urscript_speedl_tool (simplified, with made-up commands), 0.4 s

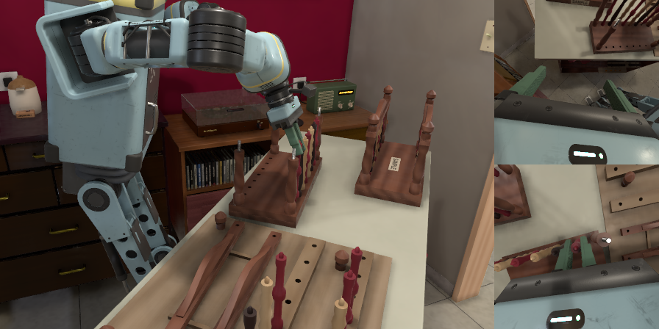R 137 393 950, 39 91 -17, -38 -1 -92, 16. L -30 289 1530, 52 76 -38, -59 0 -81, 110. Base. Camera 585, 1 42 91, 100 -2 0

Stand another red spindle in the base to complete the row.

right: speedl(in_tool([-0.018, 0.000, 0.036, 0.00, 0.00, 0.00]), a=5)
right: rq_move(255)
left: speedl(in_tool([0.000, 0.000, 0.000, 0.00, 0.00, 0.00]), a=5)
left: rq_move(0)
set_base([0.000, 0.000, 0.000])
